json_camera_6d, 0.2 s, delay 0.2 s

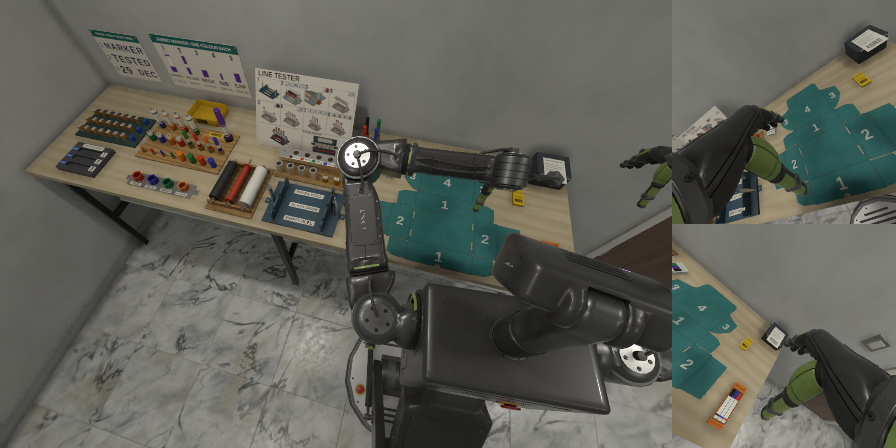R 717 -99 718, 2 49 87, 17 -86 48, 96, tips 15 -12 123, 21 106 124, 4 106 125, -13 107 122, -28 104 102. L 373 -93 799, 2 49 87, -17 86 -48, 96, tips 15 12 123, 21 -106 124, 4 -106 125, -13 -107 122, -28 -104 102. Base. Camera 1783, -2 -49 -87
{"right": {"position": [0.717, -0.099, 0.718], "rotation": [-0.985, -0.139, 0.099, 0.169, -0.861, 0.480], "gripper": 0.096, "thumb": [0.015, -0.012, 0.123], "index": [0.021, 0.106, 0.124], "middle": [0.004, 0.106, 0.125], "ring": [-0.013, 0.107, 0.122], "little": [-0.028, 0.104, 0.102]}, "left": {"position": [0.373, -0.093, 0.799], "rotation": [0.986, 0.138, -0.098, -0.168, 0.860, -0.482], "gripper": 0.096, "thumb": [0.015, 0.012, 0.123], "index": [0.021, -0.106, 0.124], "middle": [0.004, -0.106, 0.125], "ring": [-0.013, -0.107, 0.122], "little": [-0.028, -0.104, 0.102]}, "base": [0.000, 0.000, 0.000]}

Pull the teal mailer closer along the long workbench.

{"right": {"position": [0.717, -0.101, 0.720], "rotation": [-0.985, -0.139, 0.098, 0.169, -0.859, 0.482], "gripper": 0.096, "thumb": [0.015, -0.012, 0.123], "index": [0.021, 0.106, 0.124], "middle": [0.004, 0.106, 0.125], "ring": [-0.013, 0.107, 0.122], "little": [-0.028, 0.104, 0.102]}, "left": {"position": [0.373, -0.094, 0.800], "rotation": [0.986, 0.138, -0.098, -0.168, 0.859, -0.483], "gripper": 0.096, "thumb": [0.015, 0.012, 0.123], "index": [0.021, -0.106, 0.124], "middle": [0.004, -0.106, 0.125], "ring": [-0.013, -0.107, 0.122], "little": [-0.028, -0.104, 0.102]}, "base": [-0.078, 0.047, -0.084]}
